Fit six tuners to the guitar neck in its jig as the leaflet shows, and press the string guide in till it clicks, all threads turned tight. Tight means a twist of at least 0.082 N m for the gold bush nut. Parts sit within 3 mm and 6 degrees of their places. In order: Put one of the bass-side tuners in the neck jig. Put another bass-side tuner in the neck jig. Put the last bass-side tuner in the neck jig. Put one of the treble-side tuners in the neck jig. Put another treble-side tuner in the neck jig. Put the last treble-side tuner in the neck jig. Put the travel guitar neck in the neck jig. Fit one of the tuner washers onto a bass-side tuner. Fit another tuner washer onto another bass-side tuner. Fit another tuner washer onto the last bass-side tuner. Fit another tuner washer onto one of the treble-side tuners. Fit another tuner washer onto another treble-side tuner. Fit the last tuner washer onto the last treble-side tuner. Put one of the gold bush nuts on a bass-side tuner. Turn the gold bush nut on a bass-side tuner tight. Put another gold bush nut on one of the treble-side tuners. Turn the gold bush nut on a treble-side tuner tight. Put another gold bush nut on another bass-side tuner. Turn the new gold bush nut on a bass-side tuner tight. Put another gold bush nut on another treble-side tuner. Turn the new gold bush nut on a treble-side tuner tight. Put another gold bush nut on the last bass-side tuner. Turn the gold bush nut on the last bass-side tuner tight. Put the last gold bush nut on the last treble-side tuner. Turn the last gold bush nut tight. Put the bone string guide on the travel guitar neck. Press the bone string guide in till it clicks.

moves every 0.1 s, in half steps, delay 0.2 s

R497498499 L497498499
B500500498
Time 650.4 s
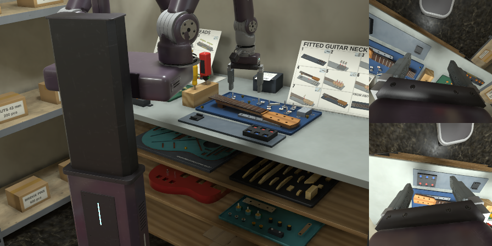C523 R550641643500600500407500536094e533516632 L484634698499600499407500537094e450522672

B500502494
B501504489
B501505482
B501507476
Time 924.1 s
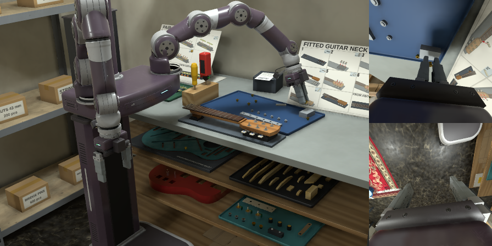C523 R439677562500600500563500578094e432553582 L619682709527592472572500569013e550586716

L496516498
L497510499
L497506499
L497504499
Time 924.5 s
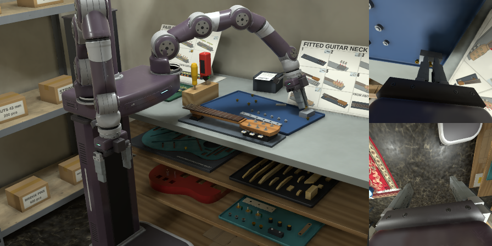C523 R439677562500600500563500578094e432553582 L619687708527592472572500569013e551589716

hold
L498498501500500500510
L498498501
hold
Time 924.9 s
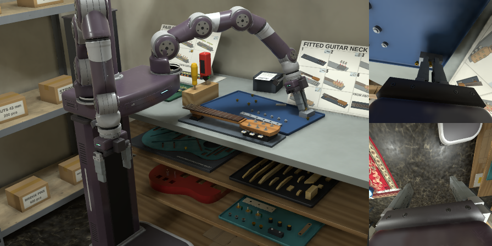C523 R439677562500600500563500578094e432553582 L619688708527592472572500569013e551590716

hold
hold
hold
hold
hold
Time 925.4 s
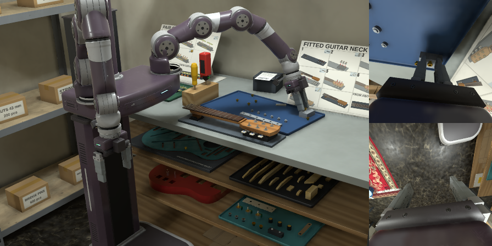C523 R439677562500600500563500578094e432553582 L619688708527592472572500569023e551590716

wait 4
L497476499
L497454499
L497442499
L497440499
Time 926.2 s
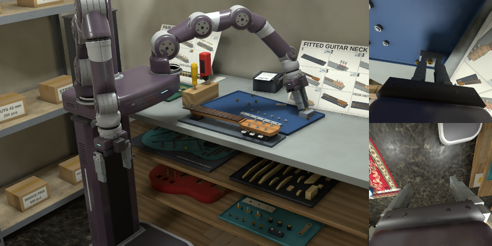C523 R439677562500600500563500578094e432553582 L619684708527592472572500569023e550586716

L497440499
L498440501500500500500
L498440501
L498442501
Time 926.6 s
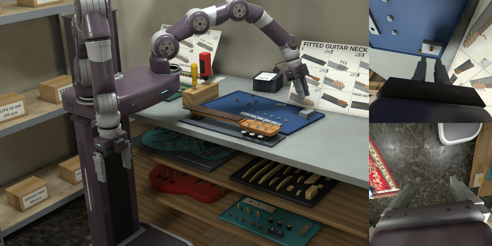C523 R439677562500600500563500578094e432553582 L619671708527592472572500569023e547578715

L497452499
L497466499
L497480499
hold
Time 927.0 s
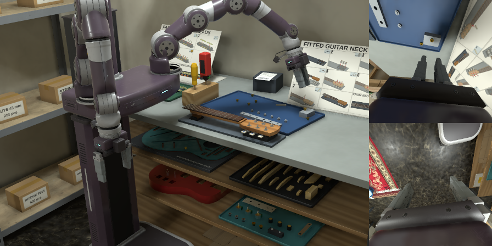C523 R439677562500600500563500578094e432553582 L619661708527592472572500569023e544572715

hold
hold
B504500500
B516499500
B529498499
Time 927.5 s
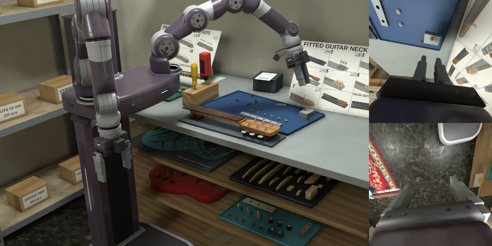C523 R439677562500600500563500578094e432553582 L619661708527592472572500569023e544572714

B536497499
B533498499
B521499500
hold
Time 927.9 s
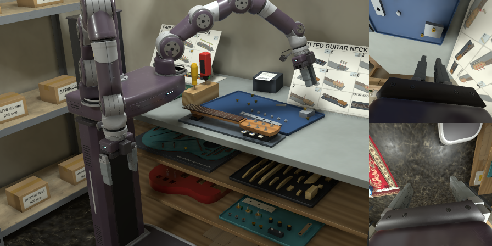C523 R448677553500600500563500578094e442553573 L628661699527592472573500569023e554572705

hold
hold
hold
hold
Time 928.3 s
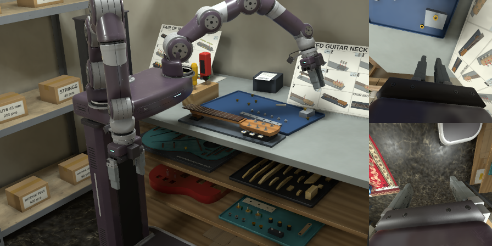C523 R449676552500600499563500578094e443552572 L629660698527592472572500569023e555571704

hold
hold
hold
hold
